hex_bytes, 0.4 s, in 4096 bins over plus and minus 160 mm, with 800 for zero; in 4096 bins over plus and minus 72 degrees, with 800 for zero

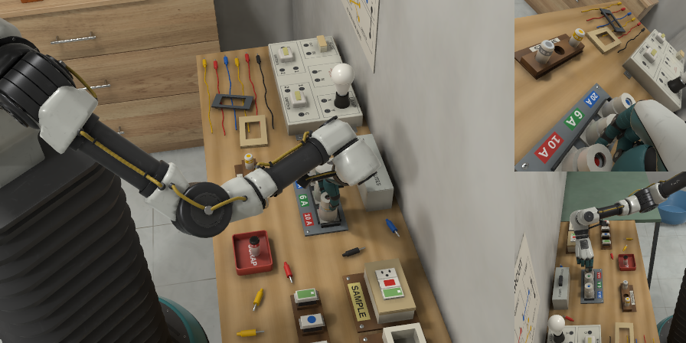R 86 1026 944, 1 100 -1, -30 1 95, 16, tips 15 26 124, 16 70 125, 6 44 70, -10 40 62, -21 39 56. Base. Camera 1093, -5 70 71, 100 7 0

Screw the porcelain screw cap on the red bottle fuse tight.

8198017F77FC806BF1FE18008008007FE7F27F88018017CE8018057DA8018067DB800800800
